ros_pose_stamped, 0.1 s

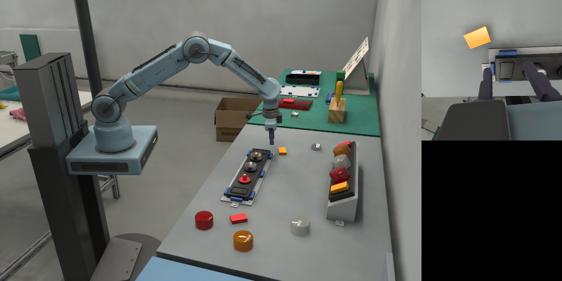R 693 74 86, 8 -1 -100, -9 -100 1, 50. Base. Camera 595 -1314 719, -10 90 -42, 100 9 -4
pose: {position: {x: 0.6933, y: 0.0739, z: 0.0862}, orientation: {x: 0.998, y: -0.044, z: 0.042, w: 0.005}}
gripper: {position: 0.0505}
base: {forward: 0.0000, left: 0.0000, turn_left: 0.000}

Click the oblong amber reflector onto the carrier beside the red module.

pose: {position: {x: 0.7231, y: 0.1058, z: 0.0773}, orientation: {x: 1.000, y: -0.005, z: 0.015, w: 0.000}}
gripper: {position: 0.0601}
base: {forward: 0.0000, left: -0.0002, turn_left: 0.000}
